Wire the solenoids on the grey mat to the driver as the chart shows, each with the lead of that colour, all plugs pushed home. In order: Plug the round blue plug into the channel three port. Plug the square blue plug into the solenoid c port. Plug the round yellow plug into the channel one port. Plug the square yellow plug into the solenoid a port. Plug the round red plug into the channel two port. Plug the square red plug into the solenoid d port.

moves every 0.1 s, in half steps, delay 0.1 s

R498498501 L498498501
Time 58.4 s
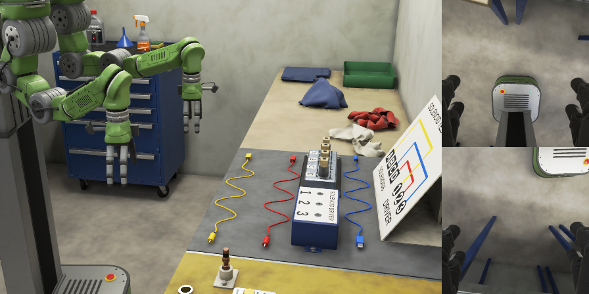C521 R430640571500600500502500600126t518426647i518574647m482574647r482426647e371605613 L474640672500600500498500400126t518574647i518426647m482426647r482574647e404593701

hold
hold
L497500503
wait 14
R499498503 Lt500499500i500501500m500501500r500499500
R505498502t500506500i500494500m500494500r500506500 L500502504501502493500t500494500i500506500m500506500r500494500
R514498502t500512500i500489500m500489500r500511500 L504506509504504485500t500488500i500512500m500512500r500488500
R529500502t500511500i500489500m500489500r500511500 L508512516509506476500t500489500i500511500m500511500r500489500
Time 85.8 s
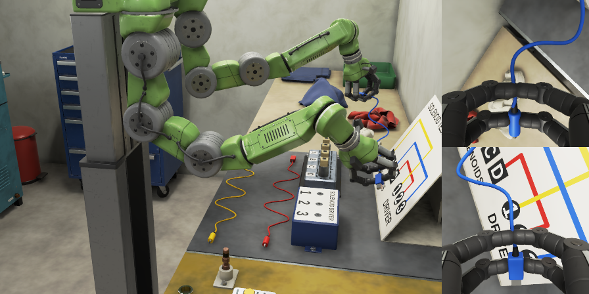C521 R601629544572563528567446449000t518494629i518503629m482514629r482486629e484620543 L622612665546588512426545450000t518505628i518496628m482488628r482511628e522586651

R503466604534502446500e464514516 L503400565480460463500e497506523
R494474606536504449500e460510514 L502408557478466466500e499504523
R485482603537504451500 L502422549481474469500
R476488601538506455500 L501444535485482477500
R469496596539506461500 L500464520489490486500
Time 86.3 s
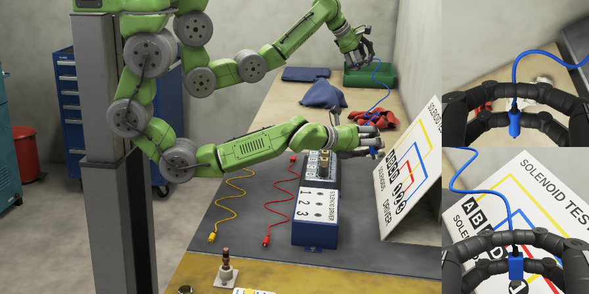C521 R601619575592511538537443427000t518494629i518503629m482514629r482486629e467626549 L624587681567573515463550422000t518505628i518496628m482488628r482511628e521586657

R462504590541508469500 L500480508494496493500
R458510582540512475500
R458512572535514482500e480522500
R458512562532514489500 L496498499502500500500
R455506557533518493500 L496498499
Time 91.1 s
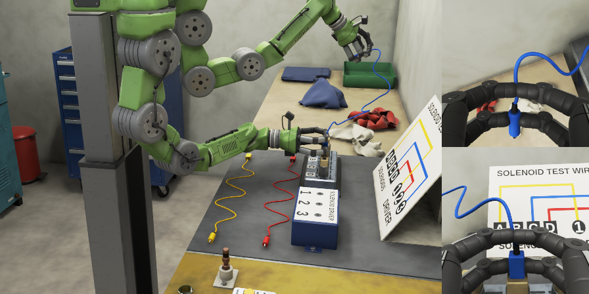C521 R580634605598499479479501402000t519493630i518504630m482514629r482487629e469626562 L624584682569570515466550421000t518505628i518496628m482488628r482511628e521586657

Rt499522481i500468468
Rm500466473
hold
hold
hold
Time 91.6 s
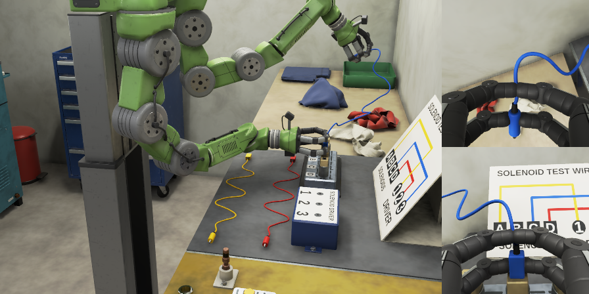C521 R580634605598499479479500402000t518493630i518504630m482514629r482488629e469626562 L624584682569570515466550420000t518505628i518496628m482488628r482511628e521586657

hold
hold
R497520496
R497506496i500468469m500467473
R497502496t500514488i500477480m500474482r500525482
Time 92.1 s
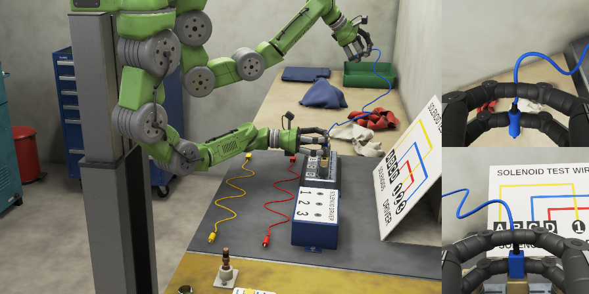C521 R580634605598500479479499402000t518493630i518504630m482514630r482487630e469626561 L625585682569571515466550420000t518505628i518496628m482488628r482511628e521586657

R497498496t500499497i500499494m500492494r500507494
Rt500487502i500516500m500506500r500493500
R498496498t501486501i500518501m500508501r500491501
Rt501486502i500518502m500509501r500490501
Rt500495500i500508501m500505501r500495501
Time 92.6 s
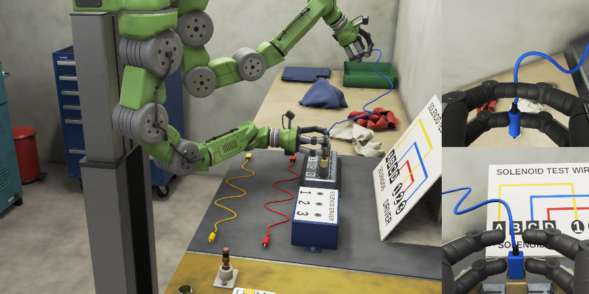C521 R580634605598500478478500402029t519477631i518522630m482522630r482478630e468626561 L625585682569571515466550420000t518505628i518496628m482488628r482511628e521585657

R492496500i500502500m500501500r500499500
R484498501t500502500i500499500m500499500r500501500
R476498501500496498500
R470498502500492498500
R471496498500482498500
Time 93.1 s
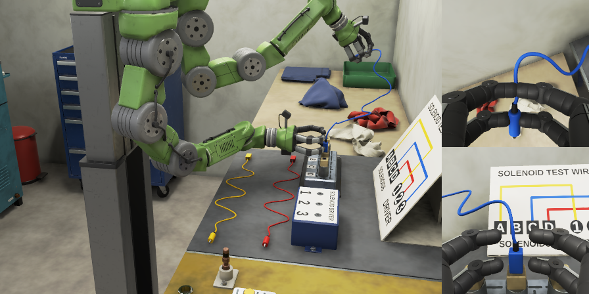C521 R575633606598499482482500402027t519479631i518522630m482522630r482478630e466626559 L625585682569571515466550420000t518505628i518496628m482488628r482511628e521585657

R476494495497472496500 L497498496
R487490486495464495500 L496498489499502494500
R496484480492460493500t500501500i500498500m500499500r500502500e473500469 L493500477495506487500e485530497
R500480471491458494500t500503498i500495498m500495498r500506498e448490456 L490504461491514477500e470550494
R501476467490458492500t500501500i500498500m500499500r500501500 L489506447490518470500
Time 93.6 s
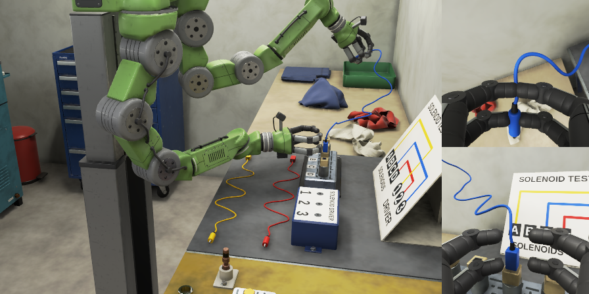C521 R574630602599495517516494402023t519481630i518519629m482519629r482482629e453625545 L624585676578562507467551421000t518505628i518496628m482488628r482511628e517591656

R502472463488462490500t500504498i500493497m500493497r500507497 L489506429486522460500
R504470458483466489500t500499501i500501501m500501501r500498501 L488510413482526455500
R506466452481468490500 L489512400478526454500
R509462445479472488500 L494514393476526454500
R510458432475474487500m500502501 L495516391475524458500
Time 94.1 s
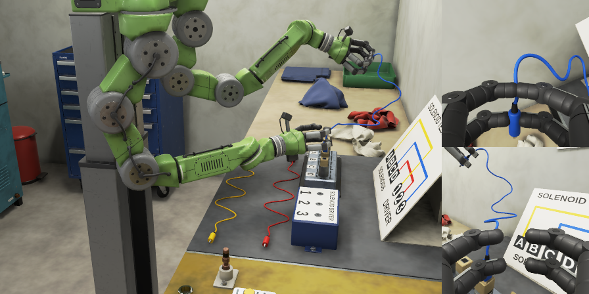C521 R576621590589491545542476413023t519480630i518519630m482519630r482480630e445628546 L623587650594526480469549419000t518505628i518496628m482488628r482511628e500609651

R510454422472478485500 L495518389474522463500
R507452409468484484500 L494520385473520467500
R505452399464488485500 L494520383471518471500
R501458389463494487500 L489520382473516477500
R498462384461500490500 L488522382474514481500
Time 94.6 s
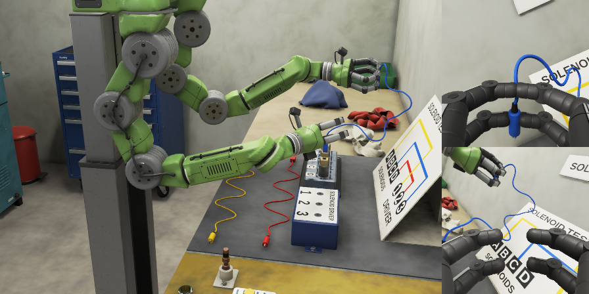C521 R578610567582496557547448428024t519480630i518520630m482520630r482480630e453628550 L622591622593497464468538413000t518505628i518496628m482488628r482511628e491620646

R493472381460508496500 L484524385474510485500
R491482379461512500500 L481526388475508487500
R485492381462516504500 L474524387477508488500
R480502384461520510500 L472526387476506493500
R474512385462522516500 L467526390477504497500
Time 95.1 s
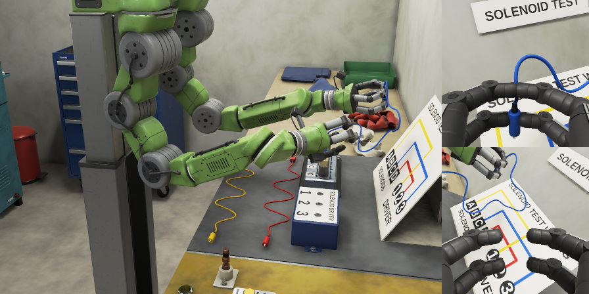C521 R575607534588515546541426446024t519480630i518520630m482520630r482480630e461626546 L617598592589478461465521409000t518505628i518496628m482488628r482511628e489625641

R472522385464522522500 L463528391479504498500
R469530390465522530500 L457528393480502500500
R467536392467522538500 L454528395480500502500
R466540397471520545500 L450530398482500504500
R467544403473516548500 L447532403485498505500
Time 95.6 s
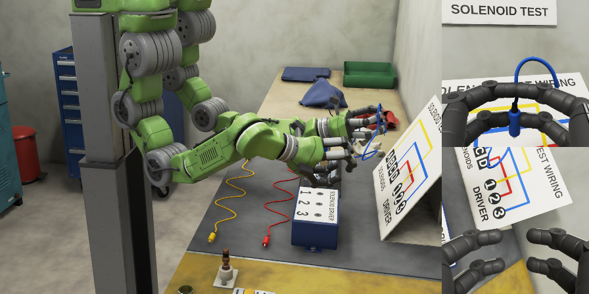C521 R566617501582554518556427462024t519480630i518520630m482520630r482480630e467622539 L604607560589472465464503407000t518505628i518496628m482488628r482511628e491621634

R469542409477512554500 L441536406487498507500
R470540416477508558500 L438536409488496509500
R476534423480504561500 L432536412490496510500
R479528429484500563500 L429536415492496512500
R484522436488496562500 L424538422497494513500
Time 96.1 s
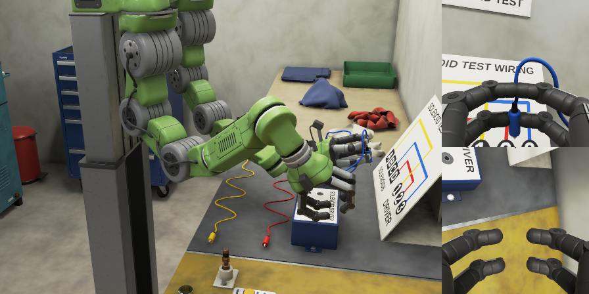C521 R558628478543590503586460470024t519480630i518520630m482520630r482480630e481611525 L587617536593477471469491405000t518505628i518496628m482488628r482511628e491620622

R488516443492494561500 L421540427501494512500
R492510453493492555500 L417544436505494515500
R494504462495492546500e560432465 L415544444510494518500e490494473
R497502476497492533500e531462483 L418542458514496518500e478488466
R498498488496494521500 L429536472515498515500
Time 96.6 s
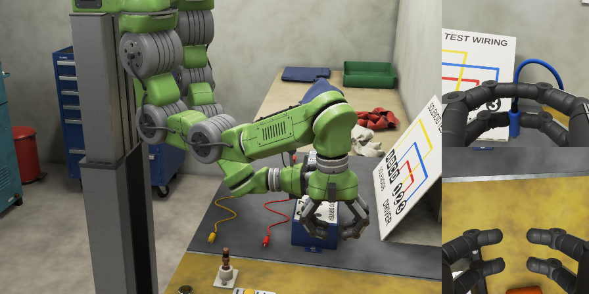C521 R555631467505600501597495477024t519480630i518520630m482520630r482480630e497594514 L568629521596491475474494404000t518505628i518496628m482488628r482511628e487617610

R497498496499498513500 L448526484515500513500
R498498502499500504500e506484499 L466516495512500510500e495498495
L484508499
hold
L498498502
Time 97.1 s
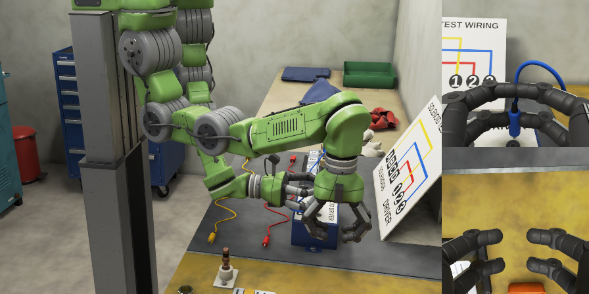C521 R555631466500600500597500478024t519480630i518520630m482520630r482480630e499591514 L560633518597500475475500403000t518505628i518496628m482488628r482511628e484616608

hold
hold
hold
R499496506 L499496504
L499496506t500479483i500531471
Lt500479482
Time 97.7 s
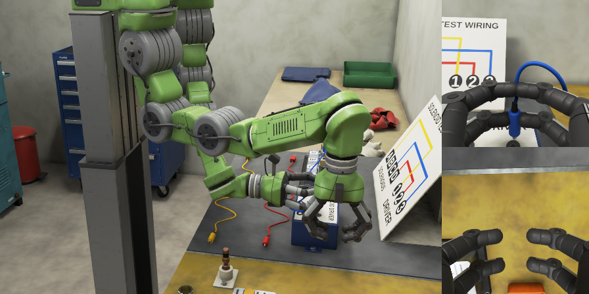C521 R555631466500600500597500478024t519480630i518520630m482520630r482480630e499591514 L560633519597500475475500403000t518506630i518496630m482488628r482511628e484616609

R499498504 L499498504500498500500t500478481i500532469
hold
hold
L498504502m500532475e500514500
L500508502
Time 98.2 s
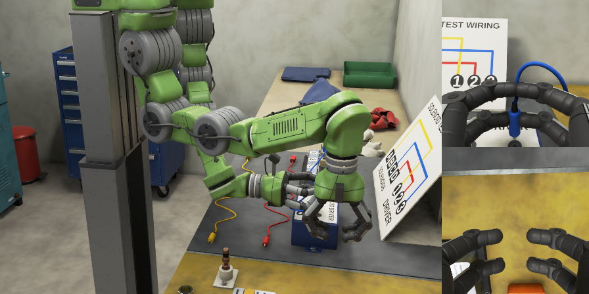C521 R555631466500600500597500478024t519480630i518520630m482520630r482480630e499591514 L560634519597500476476500403000t518506630i518496630m482488628r482511628e484617608

L500512502r500469475
L500512500m500532474
R496498503 L498518502
L498514502
L498510502
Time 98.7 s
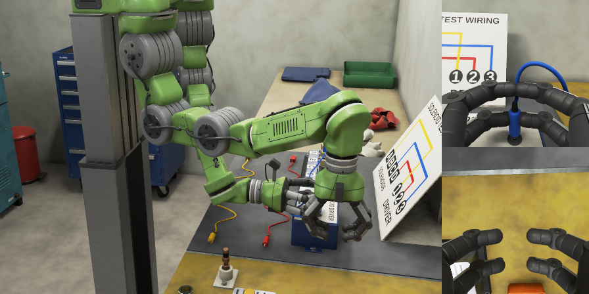C521 R555631466500600500597500478024t519480630i518520630m482520630r482480630e499591514 L560637519597500476476500403000t518506630i518496630m482488629r482511628e485618608

L498510502
hold
hold
L498512502
L498516502
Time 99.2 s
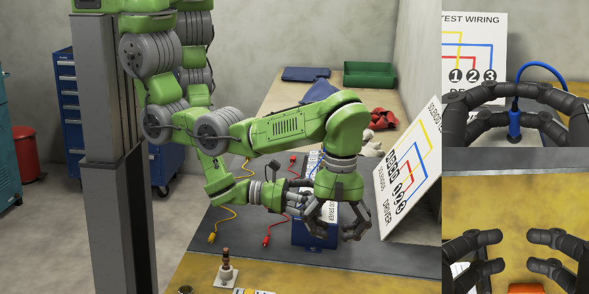C521 R555631467500600500597500478024t519480630i518520630m482520630r482480630e499591514 L560638519597500476476500403000t518506630i518496630m482488629r482511628e485618607

L499520504
L499526504
L499532504
L499534504
L501534504500500502500
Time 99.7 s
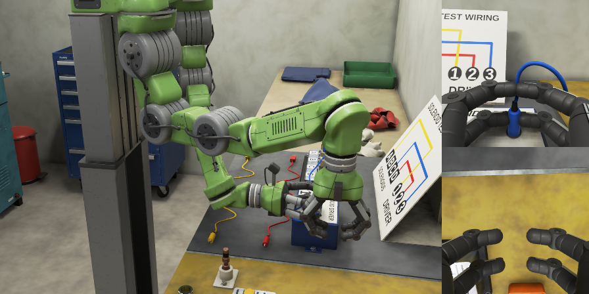C521 R555631467500600500597500478024t519480630i518520630m482520630r482480630e499591514 L560640519597499475475500403000t518506630i518496630m482488629r482510628e485618606

L501538504
hold
hold
hold
L501520504
L501504504m500532474
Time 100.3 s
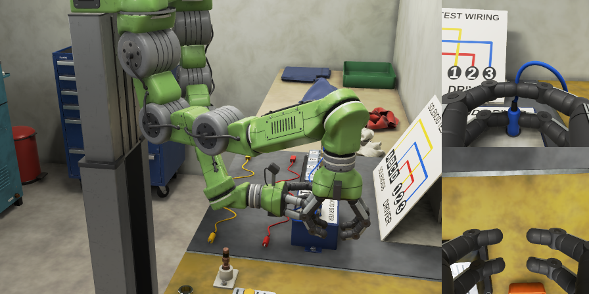C521 R554630467500600500597500478024t519480630i518520630m482520630r482480630e499592514 L560640519597499475475499403000t518506630i518496630m482488629r482510628e485618606

L503500504t500486488i500523480m500525483r500477484
L501498504t500501497i500503494m500508495r500494496
L499496504t500512501i500487500m500494501r500508502
L501496504t500513501i500484500m500492501r500510502
L500494502t500513502i500484502m500491502r500510502
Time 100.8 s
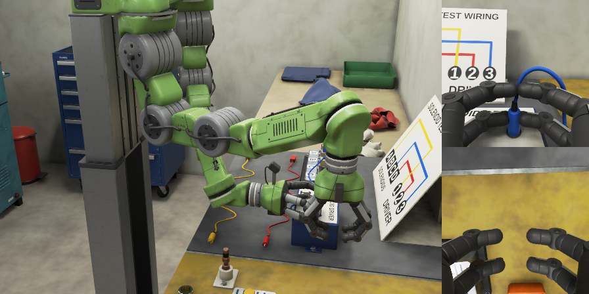C521 R555631466500600500597500478024t519480630i518520630m482520630r482480630e499591514 L560639519597501475475500403007t518513629i518490628m482485629r482514629e485619607

Lt500506500i500492501m500495501r500506501
L491496504i500498501m500499501r500502501
L485498507t500499500m500501500r500499500
L475498509500504498500r500499500
L470498510502508498500i500501500
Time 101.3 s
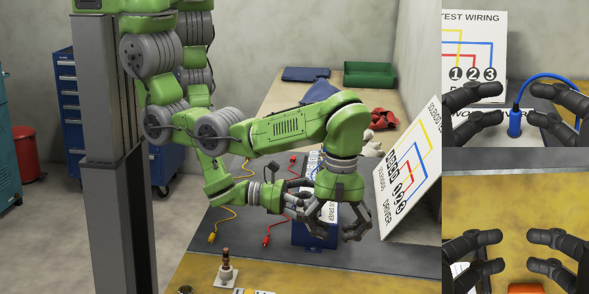C521 R555631466500600500597500478024t519480630i518520630m482520630r482480630e499591514 L558639519597500475475500403026t518521630i518479631m482480631r482521631e483619609

L470498514503518495500t500499501
L475494516503528493500
L481494518507540492500
L490490519508548490500
L496486519510550488500
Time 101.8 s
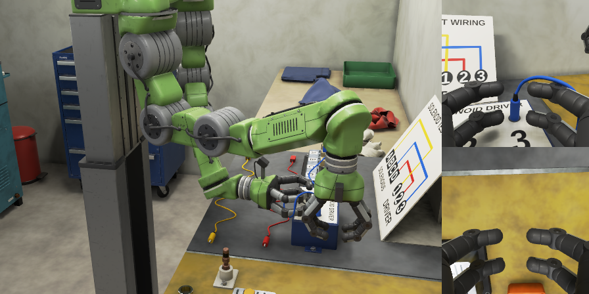C521 R555631466500600500597500478024t519480630i518520630m482520630r482480630e499591514 L552638522588498452452506413024t518520631i518480631m482480631r482520631e481623629

L500482520511548485500t500501500
L502480520513546485500
L505478522515542485500
L507476525517540484500
L512474528519538484500
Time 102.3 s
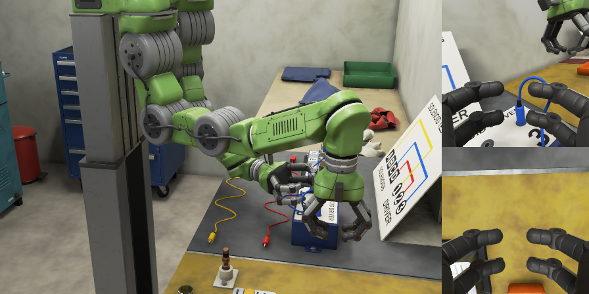C521 R555631466500600500597500478024t519480630i518520630m482520630r482480630e499591514 L552633526560497420423523441024t518520631i518480631m482480631r482520631e478624644

L515472532521536483500
L517466533521534481500
L522462538525534481500
L526460544528532478500
L530458553532528477500
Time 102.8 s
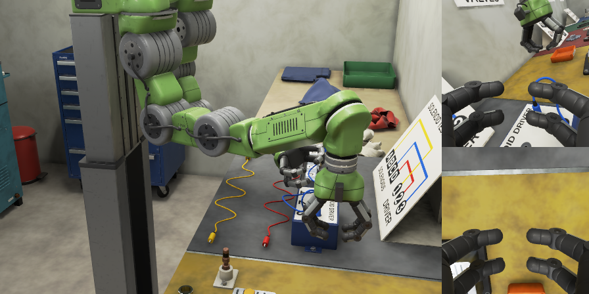C521 R555631466500600500597500478024t519480630i518520630m482520630r482480630e499591514 L558623536530509405415547477024t518520631i518480631m482480631r482520631e479624644

L532456563536526476500
L536454574541522473500
L540454584545518472500
L542458593548510474500
L539466600550504475500
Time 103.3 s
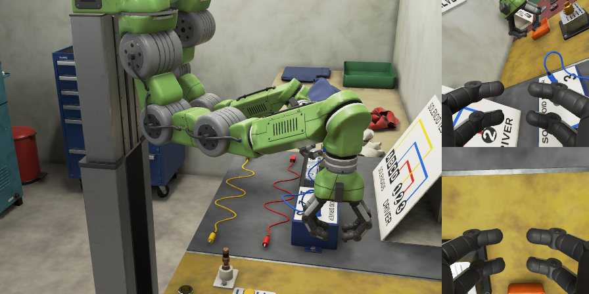C521 R555631466500600500597500478024t519480630i518520630m482520630r482480630e499591514 L567614554519536409426567510024t518520631i518480631m482480631r482520631e489617641

L534474605550498477500
L531482610551492481500
L527494611550486485500
L523504612547482488500
L518512613545480493500
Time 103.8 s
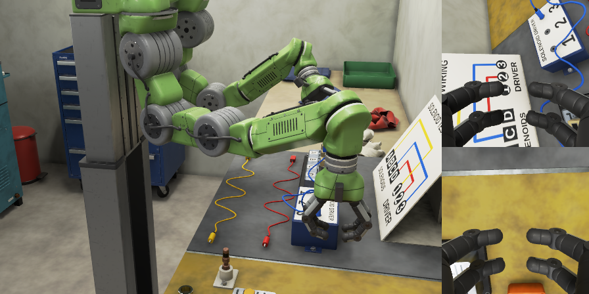C521 R555631466500600500597500478024t519480630i518520630m482520630r482480630e499591514 L576610583533567434436568537024t518520631i518480631m482480631r482520631e492609642

L513518612545478499500e499492504
L509526611542474504500e503502504
L507532609539472508500e503504504
L504538607535472513500e505498503
L502540608532472518500e511494504
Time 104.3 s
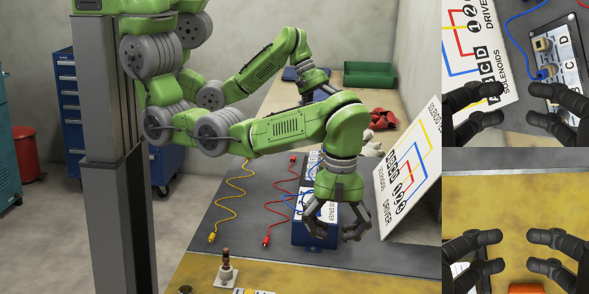C521 R555631466500600500597500478024t519480630i518520630m482520630r482480630e499592514 L580618617541587475424548543024t518520631i518480631m482480631r482520631e492609643

L502542608527472523500
L503540610522472528500
L504536607517474533500e545474511
L505532603512478536500
L508524588507482535500
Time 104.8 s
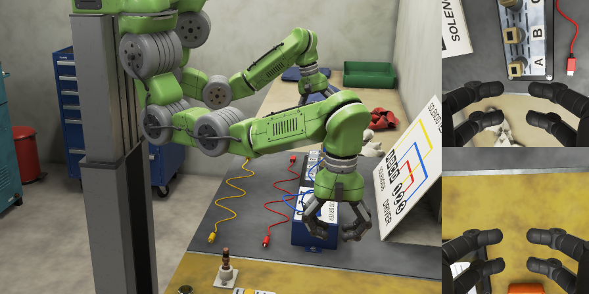C521 R555631466500600500597500478024t519480630i518520630m482520630r482480630e499591514 L580628647519598499406518530024t518520631i518480631m482480631r482520631e500603646

L507516572503486532500
L504508550501490522500
L502502530501494512500
L499500515499498506500
hold
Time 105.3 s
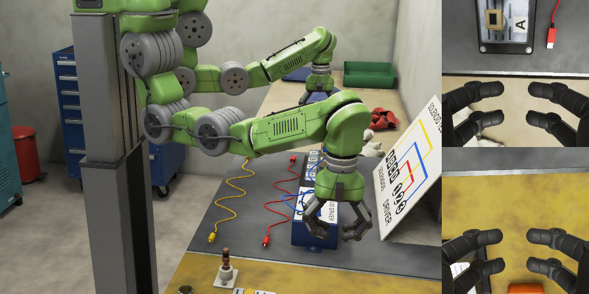C521 R555631467500600500597500478024t519480630i518520630m482520630r482480630e498591514 L581631659500600500402500522024t518520631i518480631m482480631r482520631e509594650

hold
hold
hold
hold
L498500500
L498500498
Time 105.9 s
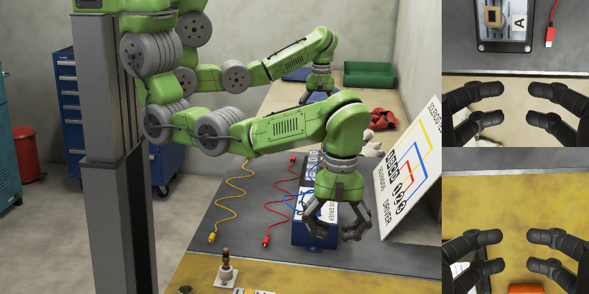C521 R555631467500600500597500478024t519480630i518520630m482520630r482480630e499591514 L581631659500600500403500522024t518520631i518480631m482480631r482520631e509594650

hold
hold
hold
B497500500
B486500499
B472500498
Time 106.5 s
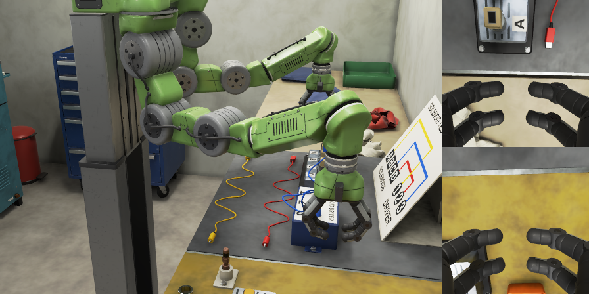C521 R554631467500600500597500478024t519480630i518520630m482520630r482480630e496591514 L580632659499600500403499522024t518520631i518480631m482480631r482520631e507594650

B458501497
B447501497
B440501497
B439501496
B442501496
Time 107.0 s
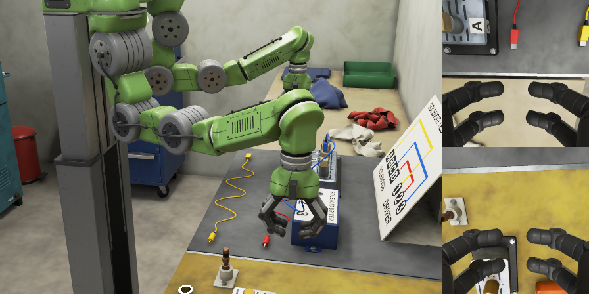C521 R527630471501600500597499477024t519480630i518520630m482520630r482480630e468591520 L555630663500600500403500523024t518520631i518480631m482480631r482520631e480594656

B448500497
B459500498
B472500498
B486501499
hold
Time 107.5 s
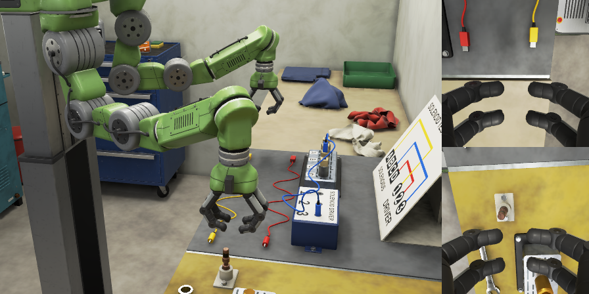C521 R503630475501600500597499476024t519480630i518520630m482520630r482480630e449591524 L533630667500600500403500524024t518520631i518480631m482480631r482520631e462594659

hold
hold
hold
hold
hold
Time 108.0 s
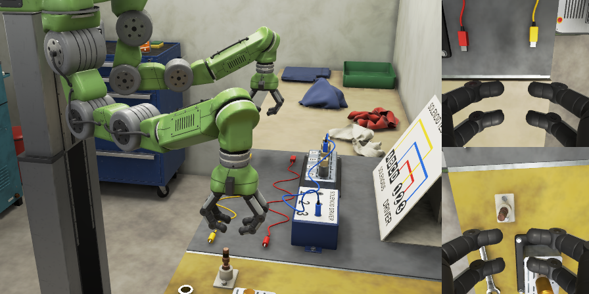C521 R505631475500600500597500476024t519480630i518520630m482520630r482480630e449591524 L535631667499600500403500524024t518520631i518480631m482480631r482520631e462594659

hold
hold
hold
R501500514496500499500 L496510493504502499500
R497502531489500498500e487512532 L488520482506506499500
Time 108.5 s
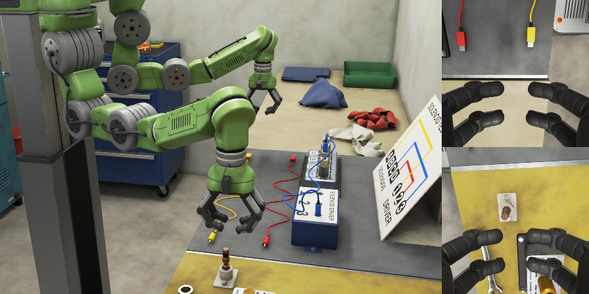C521 R504631475500600500597500476024t519480630i518520630m482520630r482480630e448592525 L534631667500600500403500524024t518520631i518480631m482480631r482520631e461595659

R493504557484500500500e474514555 L476536469508508500500
R493508578481500498500e469524569 L470550458508506500500e487522489
R491516594481498498500 L465566447504502499500
R491524603485496499500 L461574439500498498500
R487538602496496501500 L462572441494494499500
